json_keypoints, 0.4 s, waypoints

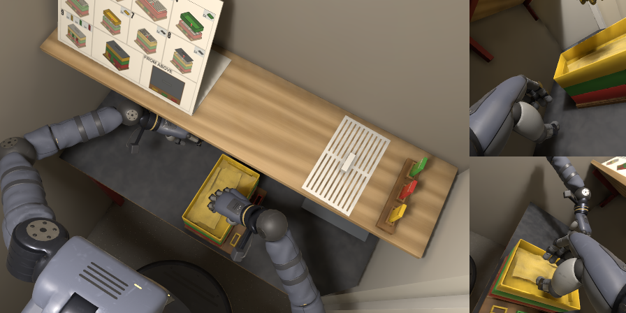R 376 -32 963, -2 15 -99, 14 98 14, 33, tips 15 23 124, 21 71 125, 4 71 125, -13 72 122, -28 74 109. L 536 180 882, 14 -31 -94, -40 85 -34, 37, tips 15 -21 124, 21 -73 125, 4 -73 125, -13 -73 122, -28 -75 109. Base. Camera 160 -166 2115, 31 16 -94, 51 -86 3
{"right": {"points": [378.4, -50.2, 1081.4, 372.7, -58.5, 958.9, 380.0, -6.4, 966.5], "thumb": [15.0, 22.9, 124.3], "index": [20.7, 70.8, 125.0], "middle": [4.0, 71.4, 125.1], "ring": [-12.8, 72.0, 121.5], "little": [-28.0, 74.1, 109.4]}, "left": {"points": [518.4, 217.3, 994.5, 524.3, 204.4, 872.0, 546.9, 155.9, 891.5], "thumb": [14.6, -20.6, 123.7], "index": [21.0, -72.6, 125.1], "middle": [4.0, -72.7, 124.9], "ring": [-12.7, -73.3, 121.6], "little": [-27.8, -75.0, 109.1]}, "base": [0.0, 0.0, 0.000]}

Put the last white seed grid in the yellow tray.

{"right": {"points": [378.6, -50.4, 1172.1, 373.0, -58.5, 1049.6, 380.2, -6.6, 1057.3], "thumb": [15.1, 22.6, 124.3], "index": [20.7, 71.5, 125.0], "middle": [4.0, 71.5, 125.1], "ring": [-12.8, 72.6, 121.5], "little": [-27.9, 74.5, 109.4]}, "left": {"points": [518.6, 216.6, 994.5, 524.4, 203.7, 872.0, 547.0, 155.1, 891.4], "thumb": [14.7, -20.6, 123.7], "index": [20.9, -72.6, 125.1], "middle": [4.1, -72.7, 124.8], "ring": [-12.6, -73.0, 121.5], "little": [-27.8, -75.1, 109.1]}}
